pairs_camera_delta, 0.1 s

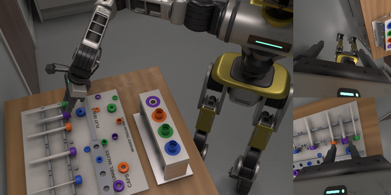R -264 21 1012, -41 66 63, -30 -75 60, 39. L 416 -3 672, 0 62 79, -93 -29 23, 110. Base. Camera 910, 0 -62 -79

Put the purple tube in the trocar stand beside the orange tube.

R: position x=-14 y=+10 z=+18 rotation rx=-1.5 ry=-4.6 rz=+3.0 | base forward=+0 left=+0 turn_left=+0.0
